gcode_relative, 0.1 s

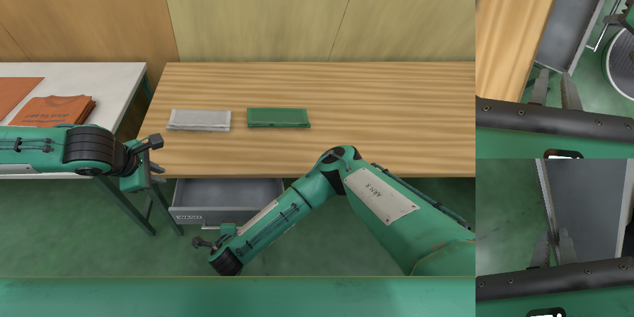R 391 27 693, 66 -1 -75, 75 0 66, 14. L 442 211 958, 33 -25 -91, -93 -21 -28, 19. Base. Head 0 52. Camera 132 2 1434, 61 0 -79, 0 -100 0

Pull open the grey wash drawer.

T1 G91 G1 X-8.4 Y0.0 Z0.0 A0.0 B0.0 C0.0 S0.3
